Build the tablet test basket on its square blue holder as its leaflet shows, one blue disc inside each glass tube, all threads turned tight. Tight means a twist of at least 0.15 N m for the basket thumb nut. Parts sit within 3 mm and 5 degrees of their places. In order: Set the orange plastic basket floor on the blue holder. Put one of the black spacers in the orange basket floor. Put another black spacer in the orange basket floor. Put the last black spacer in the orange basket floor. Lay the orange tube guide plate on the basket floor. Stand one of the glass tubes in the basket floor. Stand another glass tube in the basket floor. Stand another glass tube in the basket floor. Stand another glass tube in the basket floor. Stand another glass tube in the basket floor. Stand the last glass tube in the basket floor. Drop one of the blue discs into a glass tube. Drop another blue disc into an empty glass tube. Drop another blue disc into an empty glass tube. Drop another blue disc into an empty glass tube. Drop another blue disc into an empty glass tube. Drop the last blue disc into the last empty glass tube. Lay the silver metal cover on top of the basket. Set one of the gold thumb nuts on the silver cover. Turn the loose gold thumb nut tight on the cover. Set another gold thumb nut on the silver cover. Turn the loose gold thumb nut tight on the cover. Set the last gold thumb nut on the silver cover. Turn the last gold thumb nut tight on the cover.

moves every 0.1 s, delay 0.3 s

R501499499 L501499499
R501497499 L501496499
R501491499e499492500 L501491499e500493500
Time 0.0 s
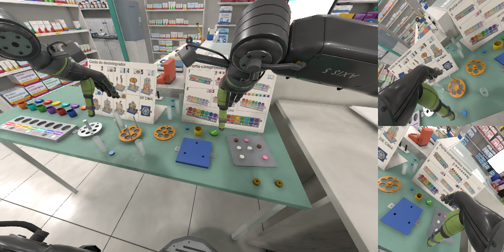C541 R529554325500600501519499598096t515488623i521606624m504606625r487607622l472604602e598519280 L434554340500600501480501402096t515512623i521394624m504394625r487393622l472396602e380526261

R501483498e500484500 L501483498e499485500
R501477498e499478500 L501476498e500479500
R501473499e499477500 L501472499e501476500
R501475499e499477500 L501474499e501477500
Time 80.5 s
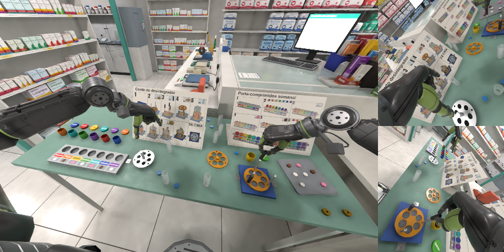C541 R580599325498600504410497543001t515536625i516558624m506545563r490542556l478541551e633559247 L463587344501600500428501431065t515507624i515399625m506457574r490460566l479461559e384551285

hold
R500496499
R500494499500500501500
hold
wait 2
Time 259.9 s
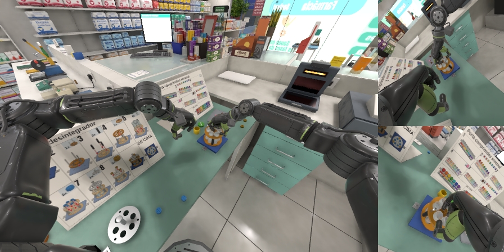C541 R541615367500600500425500566017t517524607i517569608m506544569r490541561l479539555e599559288 L500587337501600500428501430017t517475607i517431608m506456574r490460566l478461560e407548307

Rr500500502l501500502
Rr500500502
R501498499
R503494498500501500500r500500501
R507489497500503500500r500499501
R518488495500506500500e513489492
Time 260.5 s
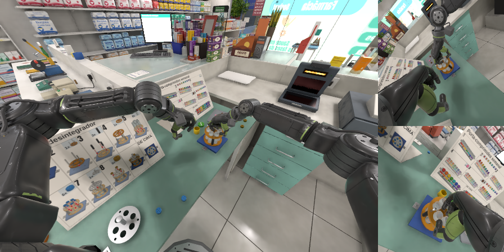C541 R541615367500600500425500566016t517525607i517569608m506544574r490541564l479539559e599559288 L500587337501600500428501430017t517475607i517431608m506456574r490460566l478461560e407548307

R531489493500510500500
R542490491500513500500
R547490489500514500500
R549492489500515500500
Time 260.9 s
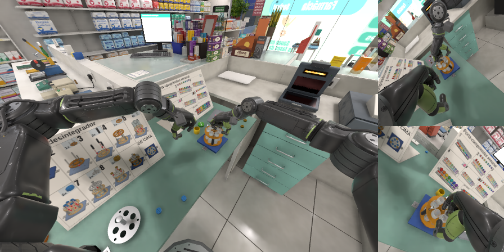C541 R545611367500600500428500569016t517525607i517569608m506544574r490540566l479539560e602556286 L500587337501600500428501430017t517475607i517431608m506456574r490460566l478461560e407548306

R547494489500514500500e523492477
R541495491500513500500
R532496493500510500500
R523497494500507500500
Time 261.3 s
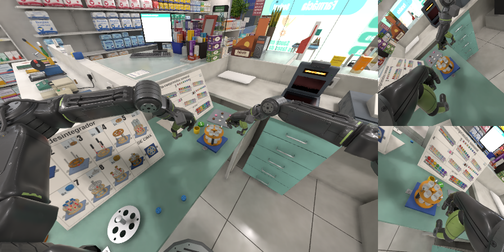C541 R564607363500600501444500583016t517525607i517569608m506544574r490540566l479539560e614552277 L500586337501600501428501430017t517475607i517431608m506456574r490460566l478461560e406548307

R515498496500505500500
R508498498
hold
R499499499
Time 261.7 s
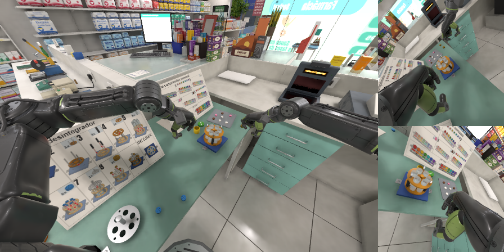C541 R579606360500600501457499590016t517525607i517569608m506544574r490540566l479539560e620550269 L500586337501600501428501430017t517475607i517431608m506456574r490460566l478461560e406548307

hold
hold
hold
hold
R498499499
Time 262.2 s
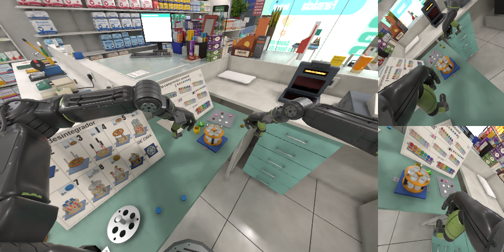C541 R581606360500600501459499591016t517525607i517569608m506544574r490540566l479539560e621550268 L500586337501600500428501430017t517475607i517431608m506456574r490460566l478461560e406548307

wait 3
B498503500
B492511502
B483522504
B474533507
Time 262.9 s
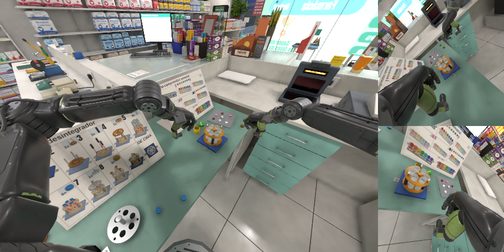C541 R580606360500600501459499591016t517525607i517569608m506544574r490540566l479539560e621550268 L500586337501600500428501430017t517475607i517431608m506456574r490460566l478461560e406548307

B468541509
B464546510
B463547509
B464545509
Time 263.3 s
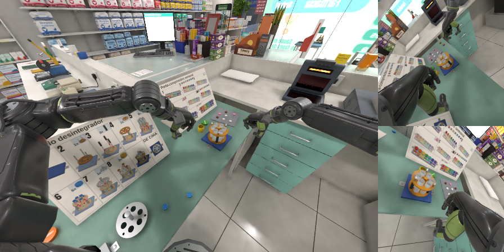C542 R579606359499600501459499591016t517525607i517569608m506544574r490540566l479539560e619550267 L498586336500600500428500430017t517475607i517431608m506456574r490460566l478461560e403548305

B468540508
B474533507
R503500500500500500500 B483523505
B491511502
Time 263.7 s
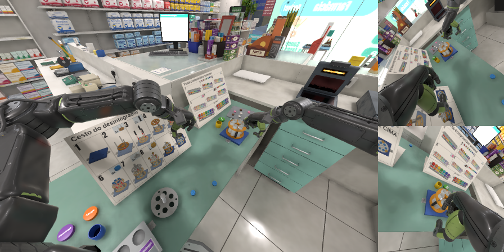C541 R581605360500600501459499591016t517525607i517569608m506544574r490540566l479539560e622550269 L500586337501600501428501430017t517475607i517431608m506456574r490460566l478461560e408548307

hold
hold
hold
hold
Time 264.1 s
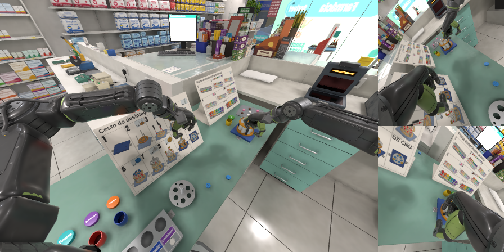C541 R582605360501600501459500591016t517525607i517569608m506544574r490540566l479539560e623550270 L501586337502600501428502430017t517475607i517431608m506456574r490460566l478461560e409548308

hold
hold
hold
hold
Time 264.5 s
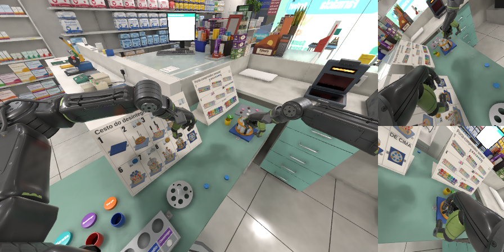C542 R580606360500600501459499591016t517525607i517569608m506544574r490540566l479539560e620550268 L499586337501600500428501430017t517475607i517431608m506456574r490460566l478461560e405548306

hold
L492494504500501500500t500502500i500498500
L481487510500503500500t500503500
L471481516500504500500t500502500
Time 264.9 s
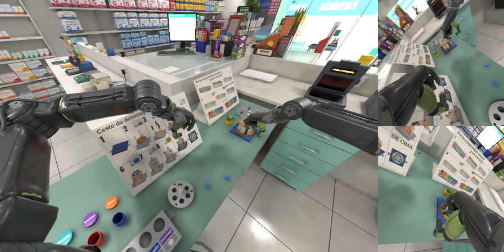C541 R581606360500600501459499591016t517525607i517569608m506544574r490540566l479539560e621550268 L500586337501600501428501430017t517475607i517431608m506456574r490460566l478461560e407548307

L465478520500505500500
L461476523500506500500
L460474525500507500500
L461472525500507500500
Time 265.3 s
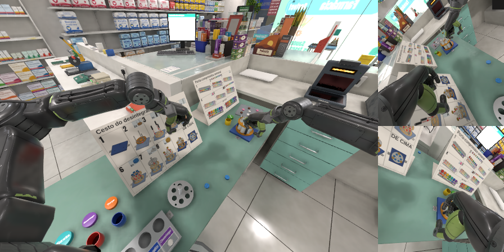C541 R580606360500600501459499591016t517525607i517569608m506544574r490540566l479539560e621550268 L493582341501600500426501433020t517478607i517429608m506456574r490460566l478461560e402547303

L460472524500506500500
L459476525500507500500e498494497
L458482526500507500500
L457496525499507500500
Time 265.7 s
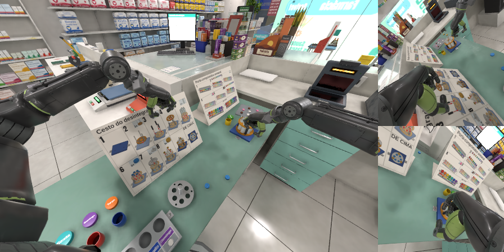C541 R581606360500600501459499591016t517525607i517569608m506544574r490540566l479539560e621550268 L476571352501600500420501440020t517478607i517429608m506456574r490460566l478461560e396547298

L459510523499508500500
L465527519500508501500
L472539513500508501500
L478547507500507500500
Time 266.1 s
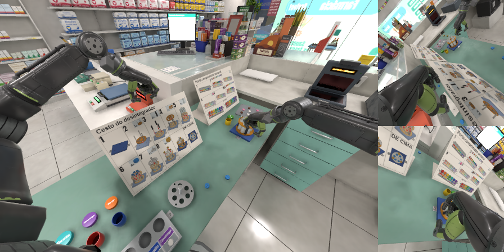C541 R581606360500600501459499591016t517525607i517569608m506544574r490540566l479539560e621550268 L458564363502600500414502449020t517478607i517429608m506456574r490460566l478461560e395546297

L483549504500506500500e496517498
L486550502500505500500e497516496
L487551502501505500500e499515499
L488552501501505501500
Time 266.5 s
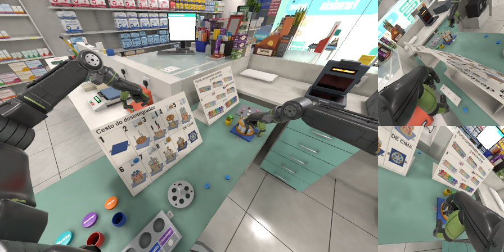C541 R581606360500600501459499591016t517525607i517569608m506544574r490540566l479539560e621550268 L445580370502600499409501459020t517478607i517429608m506456574r490460566l478461560e394552297

L489551501501504501500
L490550500501504500500
L491545500502504500500
L493538500
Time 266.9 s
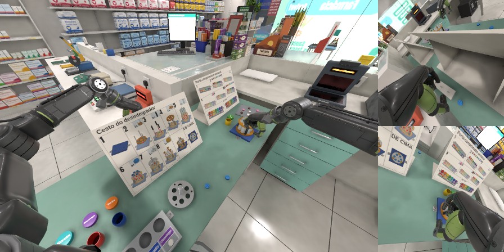C541 R581606360500600501459499591016t517525607i517569608m506544574r490540566l479539560e621550268 L439602372501600499406501466020t517478607i517429608m506456574r490460566l478461560e393559296

L496530499501502501500
L498521499
L500513499
L500505499
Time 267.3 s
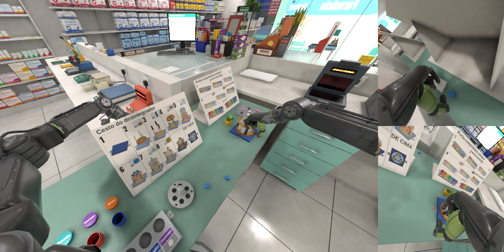C541 R581606360500600501459499591016t517525607i517569608m506544574r490540566l479539560e621550268 L435623372501600500404501471020t517478607i517429608m506456574r490460566l478461560e395567296

hold
hold
hold
hold
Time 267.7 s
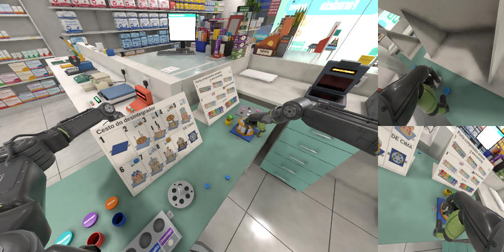C541 R581606360500600501459499591016t517525607i517569608m506544574r490540566l479539560e621550268 L434630372500600501404501472020t517478607i517429608m506456574r490460566l478461560e396570296

hold
L502499498
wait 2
L500498499
hold
L501499499
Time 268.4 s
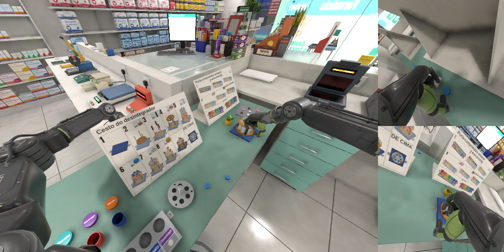C541 R581606360500600501459499591016t517525607i517569608m506544574r490540566l479539560e621550268 L434630372500600501404500472020t517478607i517429608m506456574r490460566l478461560e396570296

L500504499
L499510499
L500513499e504504502
L500512499e504503503
L500509499e504504503
L500506498e503504502
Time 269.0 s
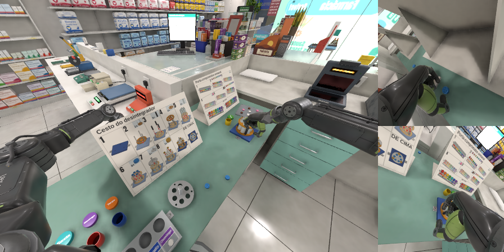C541 R581606360500600501459499591016t517525607i517569608m506544574r490540566l479539560e621550268 L434632372500600501404500472020t517478607i517429608m506456574r490460566l478461560e396571296

L501503498e503503503
Le502501502
hold
Lt500494500i500506500
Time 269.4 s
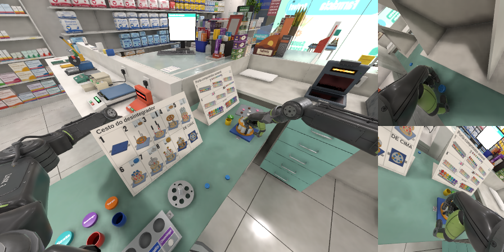C541 R581606360500600501459499591016t517525607i517569608m506544574r490540566l479539560e621550268 L434637372500600501404501472020t517478607i517429608m506456574r490460566l478461560e397572297

Lt500493500i499502500
Lt500497499i500503499m500500498r500500498l501500499
Lt500498498i500503498m500500497r500500497l501500497
Lt501494500i501505500m500500501r500500501l501500500
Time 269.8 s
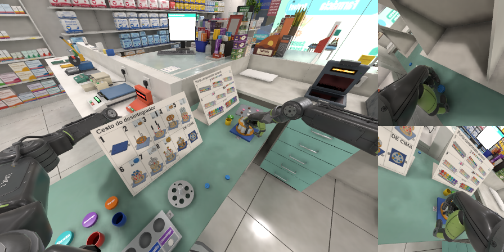C541 R581606360500600501459499591016t517525607i517569608m506544574r490540566l479539560e621550268 L434637372500600501404501472019t517477607i517430608m506456574r490460566l478461560e397572297

L500498499t500498501m500500502r500500502l500500501
Lt500498501i500504501r500500502
Lt500503500i500501500
Lt500499498i500502498m500500498r500500498l500500499
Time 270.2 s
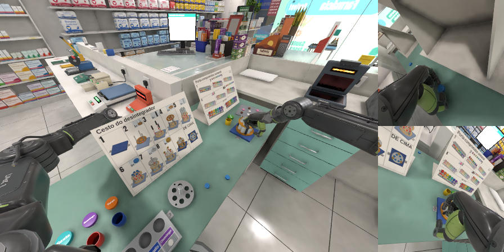C541 R581606360500600501459499591016t517525607i517569608m506544574r490540566l479539560e621550268 L434637372500600501404501472010t517471606i518435607m506456572r490460564l479461558e397572297

Lm500500497r500500497l501500497
Lt501496499i501504499m500500497
Lm500500497r500500497l501500497
Lm500500497r500500497
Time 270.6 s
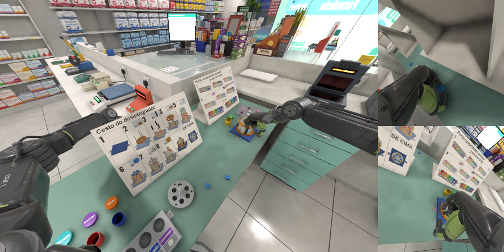C541 R581606360500600501459499591016t517525607i517569608m506544574r490540566l479539560e621550268 L434637372500600501404501472009t517471606i518437607m507456574r490460566l479461559e397572297

Lt500496499i500504499m500500497l500500498
Lm500500497r500500497l500500498
Lm500500497l500499498
Lm500500497r500499498
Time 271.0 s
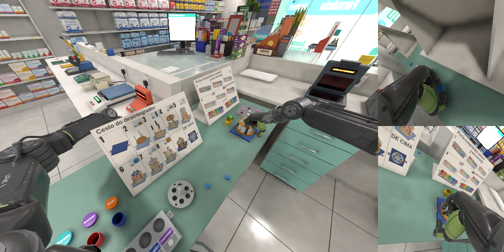C541 R581606360500600501459499591016t517525607i517569608m506544574r490540566l479539560e621550268 L434637372500600501404501472007t518469606i518438607m507456570r490460562l479461556e397572297

L501497499
L501491499m500499498r500499499l500499499
L502483500
L505471502
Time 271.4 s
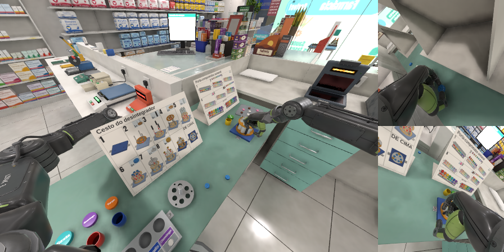C541 R581606360500600501459499591016t517525607i517569608m506544574r490540566l479539560e621550268 L434637372500600501404501472007t517469606i518438608m507456566r490460559l479460553e397572297

L509461504r499499499
L513454507500499499500
L518451509500498500500e508481512
L521451512e513481514
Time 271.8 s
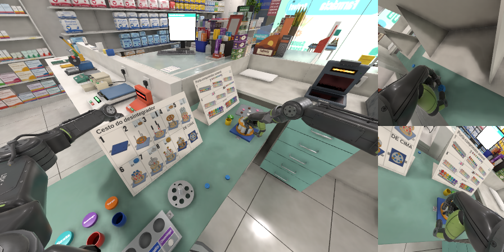C541 R581606360500600501459500591016t517525607i517569608m506544574r490540566l479539560e621550268 L435630373500600501404501472007t517469606i518438608m507455564r490459558l479459552e397570297

L522452513500498500500e516481516
L523453513
L525453513500498500500
L526454512500498500500
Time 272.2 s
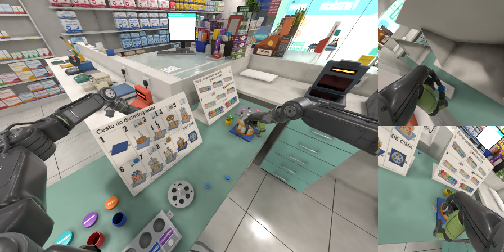C541 R581606360500600501459499591016t517525607i517569608m506544574r490540566l479539560e621550268 L442610377501600501404501470007t517469606i518438608m507455564r490458558l478459552e399563301

L528455511500497500500
L531455510
L533458508501498501500
L536461505501497501500e530476513
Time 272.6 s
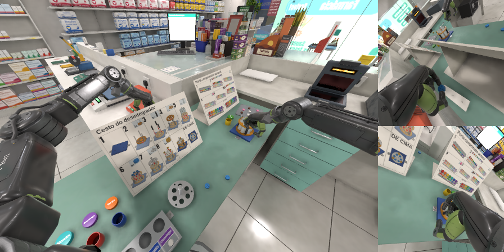C541 R581606360500600501459500591016t517525607i517569608m506544574r490540566l479539560e621550268 L452591383501600500405501468007t517469606i518438608m507455564r490458558l478459552e407555307

L539464503500497500500e532476511
L543469500500498500500
L548476497501498500500
L550489494501499500500
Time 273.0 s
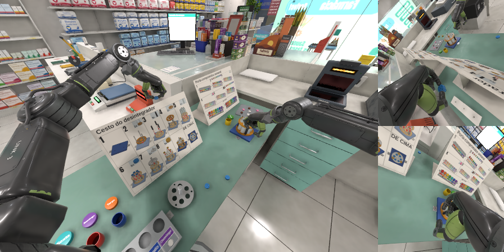C541 R581606360500600501459499591016t517525607i517569608m506544574r490540566l479539560e621550268 L466573387501600500407501464007t517469606i518438608m507455564r490458558l478459552e419545313

L550501490
L547514487500501500500e517505505
L544522486500502499500e513508504
L541528485500502499500
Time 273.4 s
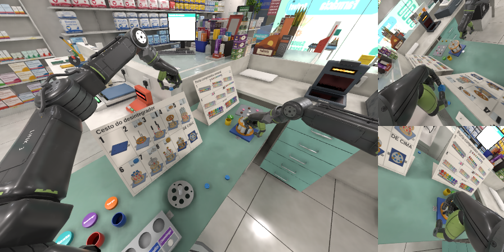C541 R580606360500600501459499591016t517525607i517569608m506544574r490540566l479539560e621550268 L486564387501600501408501462007t517469606i518438608m507455564r490458558l478459552e431539316

L540531484
L538534484500501500500
L537533484501502500500
L535532484i501505498
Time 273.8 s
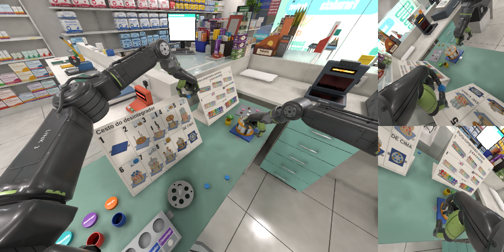C541 R580606360500600501459499591016t517525607i517569608m506544574r490540566l479539560e621550268 L506572381501600500407501464007t517469606i518438608m507455564r490458558l478459552e436543318

L532530485500501499500
L527527487500501499500e518511503
L523521489
L516514492500501500500
